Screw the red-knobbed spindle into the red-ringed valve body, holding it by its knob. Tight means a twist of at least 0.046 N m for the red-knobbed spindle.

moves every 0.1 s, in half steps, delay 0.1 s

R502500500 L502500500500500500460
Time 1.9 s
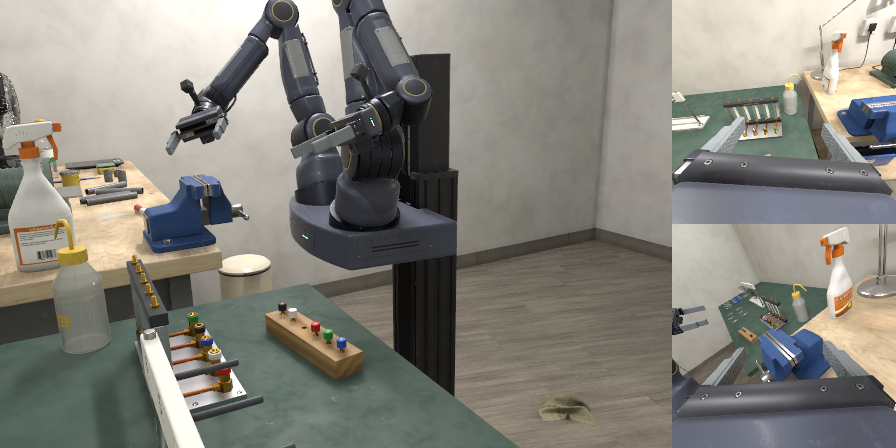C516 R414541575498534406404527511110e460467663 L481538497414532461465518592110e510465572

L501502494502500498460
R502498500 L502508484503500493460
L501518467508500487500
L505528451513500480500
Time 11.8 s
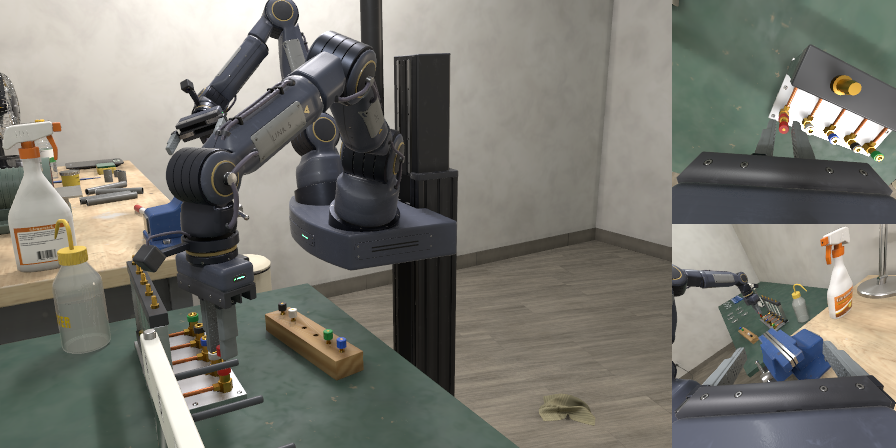C516 R414541574498534406404527511110e460467663 L456593418500600501431500572021e499503476

hold
hold
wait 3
L502498502500524500500e509506495
L502498502500550500500
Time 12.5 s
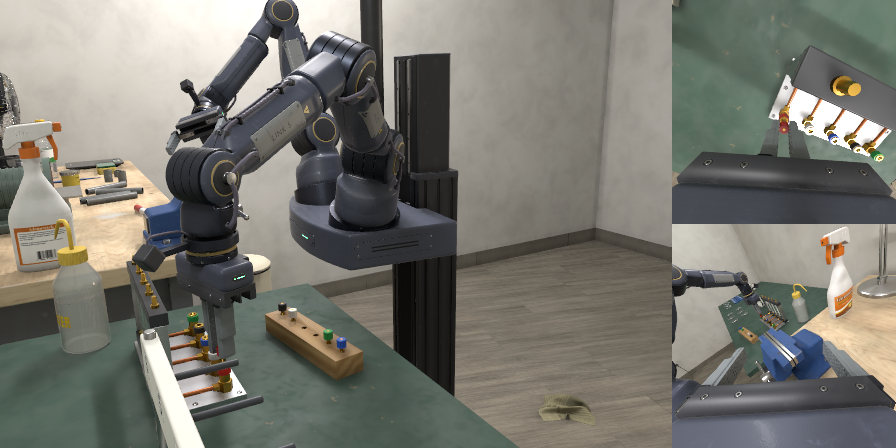C516 R414541574498534406404527511110e460467663 L456593418500600501436500577013e500504476

L502500502500578500500
L501500504500598502500
L501500504500608502500e517512491
L501500504500610500500
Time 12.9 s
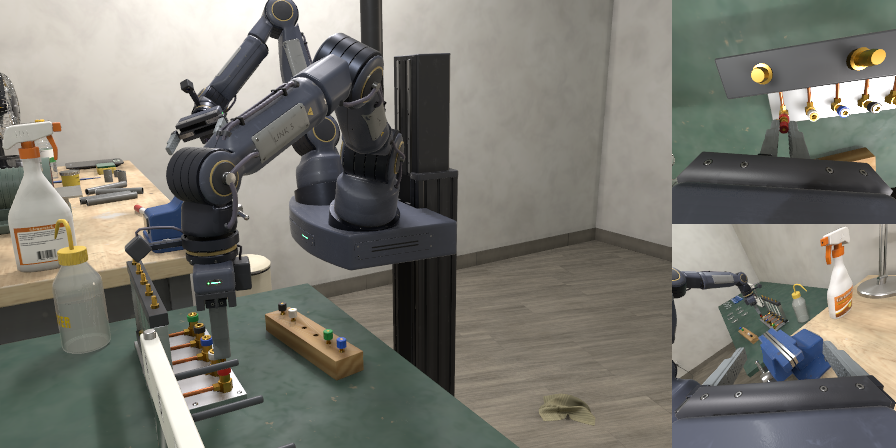C516 R414541574498534406404527511110e460466663 L456593418500600500489500599013e501505475

L501500504502612500500
L501500504502612500500
L501500504502610502500e517514489
L501500504502610502500
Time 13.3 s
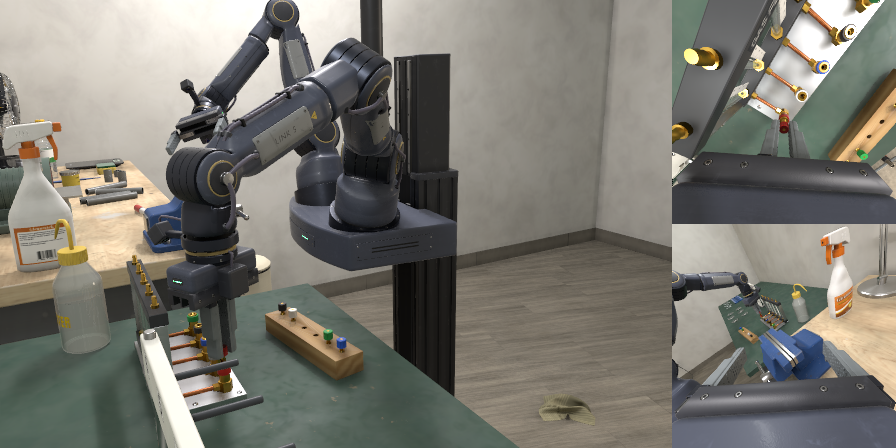C516 R414541574498534406404527511110e460467663 L456593418501600500566500575013e504507474

L501500504502612500500
R501500504 L501500504500610500500e513514492
L501500504500612500500
L501500504502610500500
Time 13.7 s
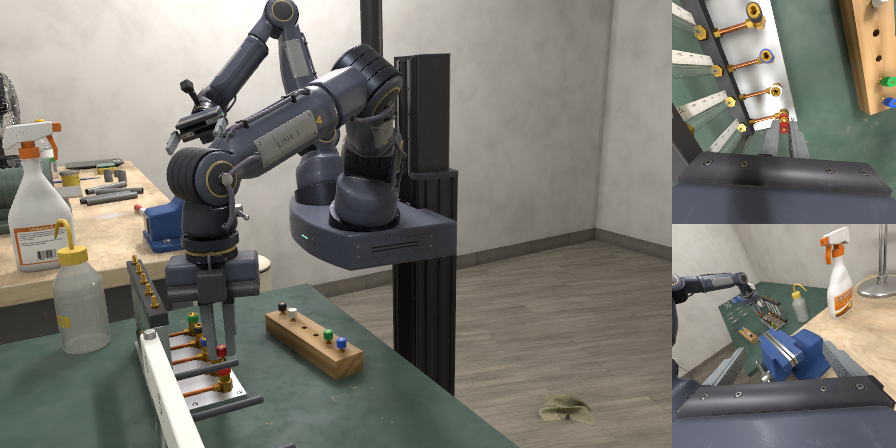C516 R414541575498534406404527511110e460467663 L456593418500600500600500501013e508509472

L501500504502610500500e513518492
L501500504502610502500
L501500504502610502500
L501500504500612500500
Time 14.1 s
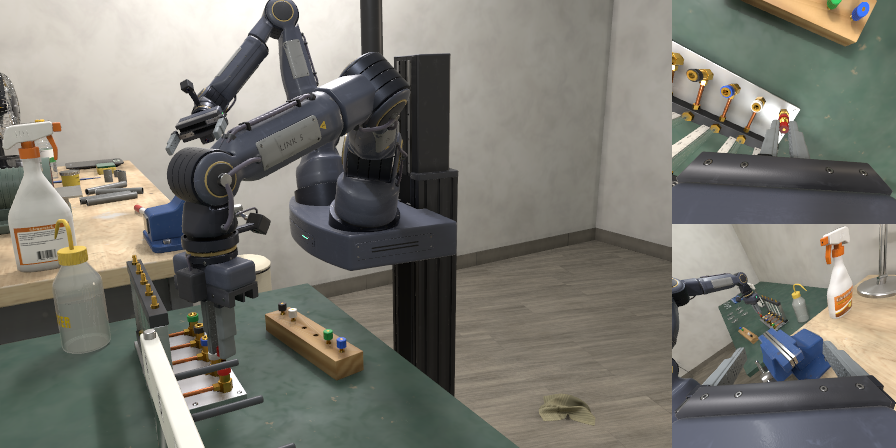C516 R414541575498534406404527511110e460467663 L456593418500600500568500427013e510512470

L501500504500610500500e511516492
L501500504502610500500
L501500504502610500500
L501500504500612502500
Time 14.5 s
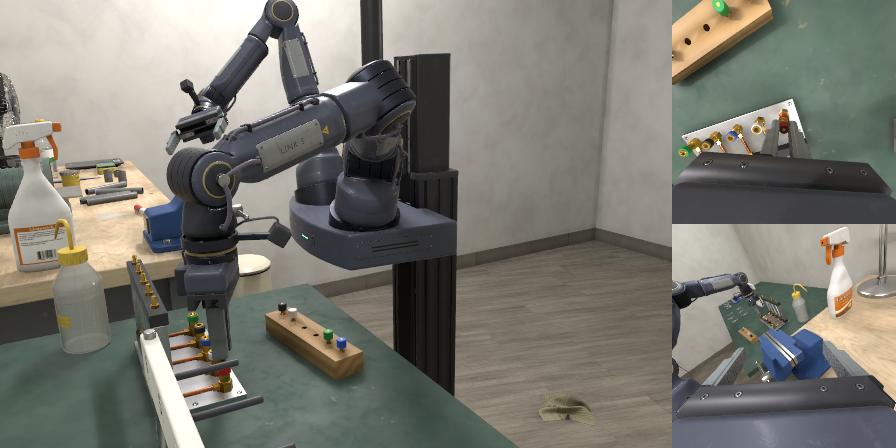C516 R414541574498534406404527511110e460467663 L456593418501600500491500400013e512515469

L501500504500610502500e511516494
L501500504502612500500
L501500504502610500500
L501500504500610500500e509516495
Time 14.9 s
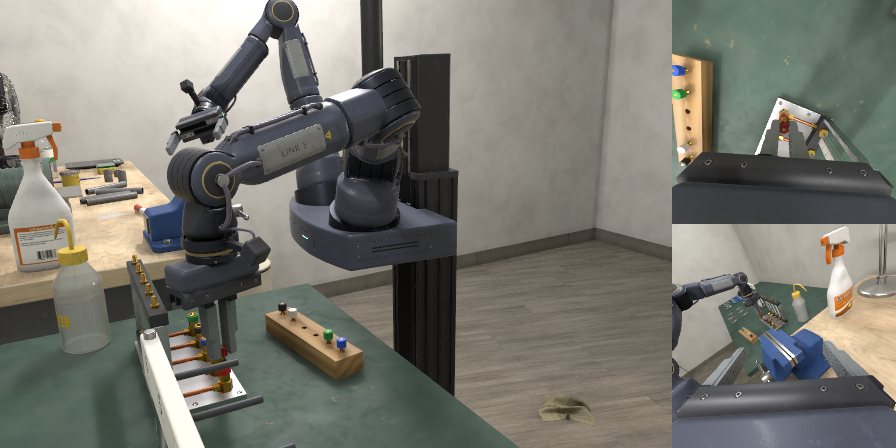C516 R414541575498534406404527511110e460467663 L456593418500600500415500448013e514518468

L501500504500612502500
L501500504502610502500
L501500504502610500500
L501500504502608500500e505520495
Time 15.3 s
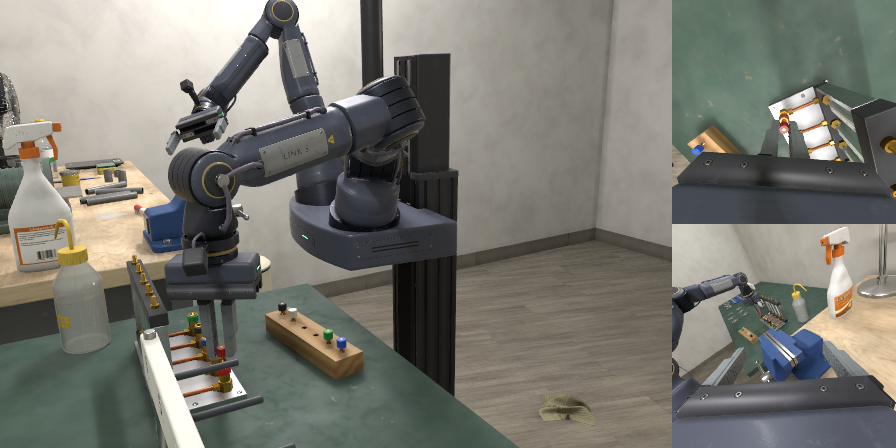C516 R414541575498534406404527511110e460467663 L456593418500600500404500528013e516521467

L501500504502590500500
L501500504500564502510e509528491
L501500504500534502508
Le503516495
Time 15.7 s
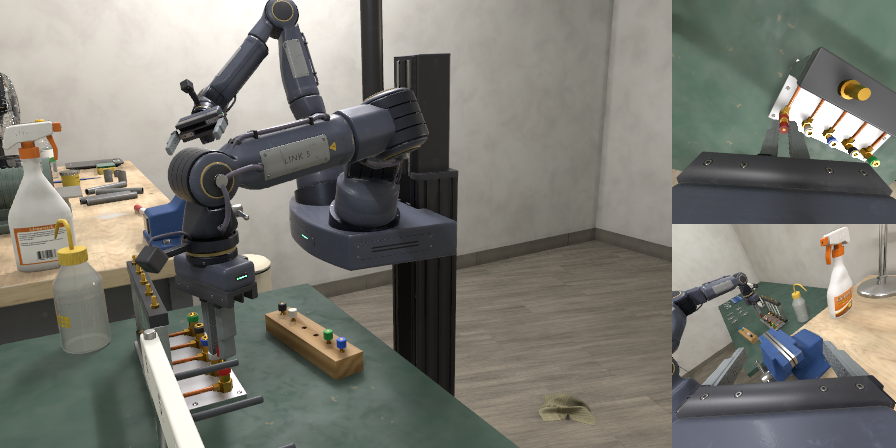C516 R414541574498534406404527511110e460467663 L456593418500600500429500570016e518525466

hold
L500498502500500500500
hold
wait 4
L502498502500476500500
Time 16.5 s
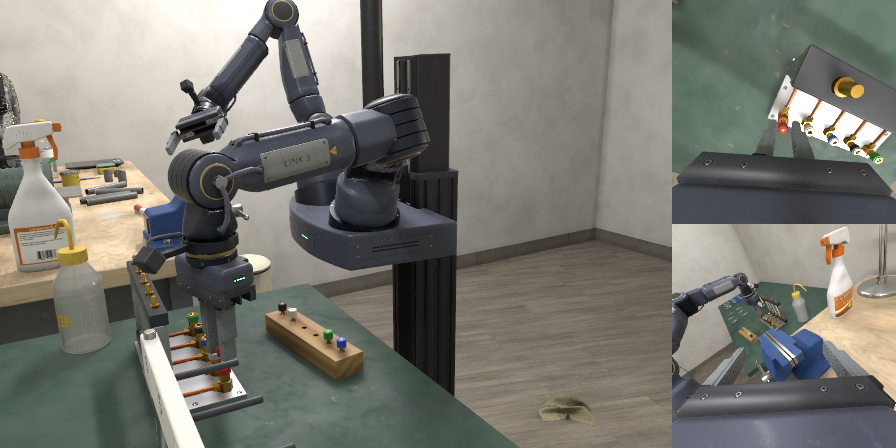C516 R414541575498534406404527511110e460467663 L456593418500600500430500571021e518527466

L502498502500450500500
L500496502500424500500
L502496502498402500500e498494500
L502498502498394500500
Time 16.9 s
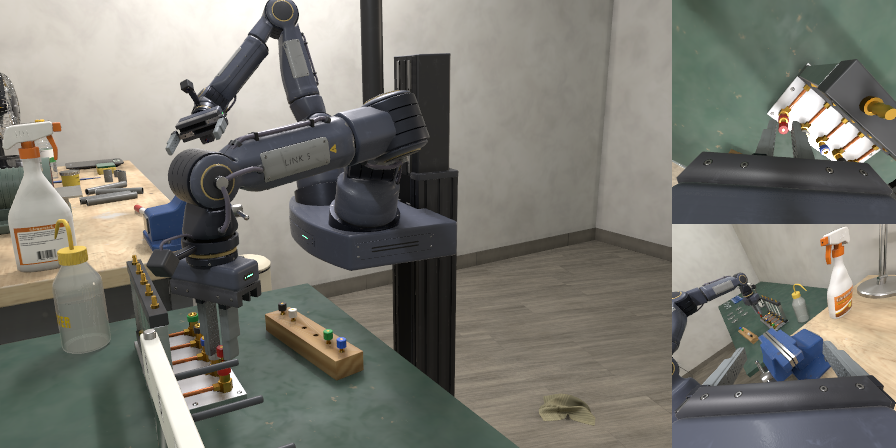C516 R414541575498534406404527511110e460467663 L456593418500600501410500543021e517525466

L502498502500390500500
L501496504500388498500e492490503
L501496504500388498500
L500498502500392500500
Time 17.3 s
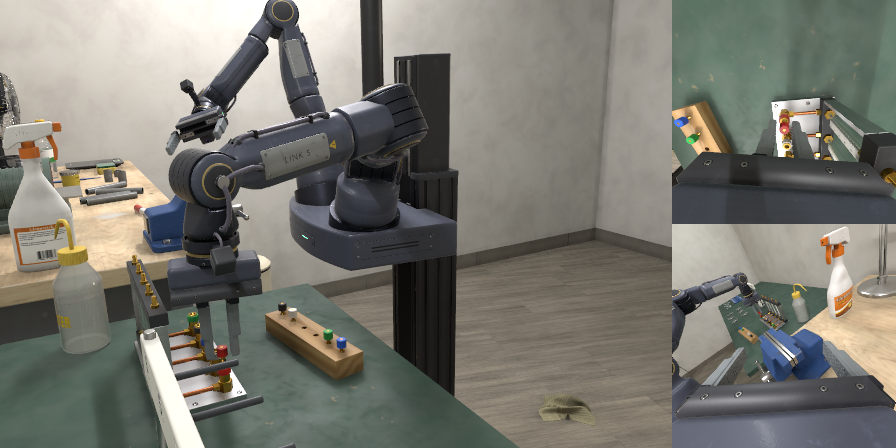C516 R414541575498534406404527511110e460467663 L456593418500600500407500463021e517523466

L500498502498392500500e494490503
L502498502498390500500
L502496502500390500500
L502496502500392500500e492488503
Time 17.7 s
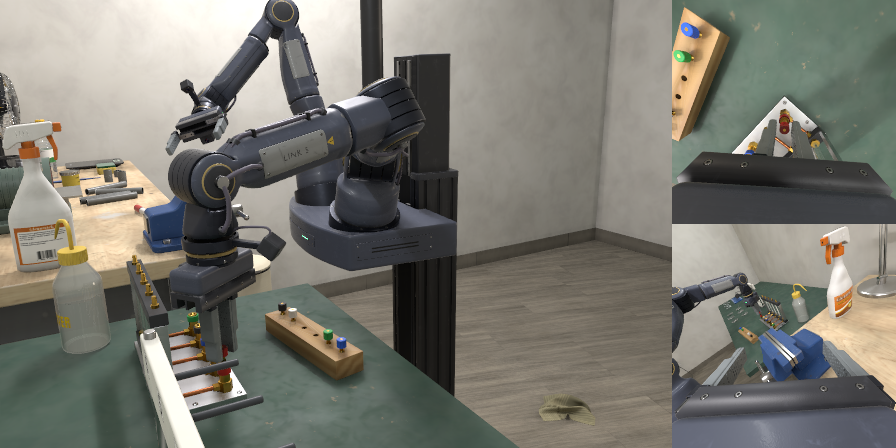C516 R414541575498534406404527511110e460467663 L456593418500600500464500407021e516520467

L500498502500390498500
L500498502500390498500e492492503
L500496502498390500500
L502498502498390500500
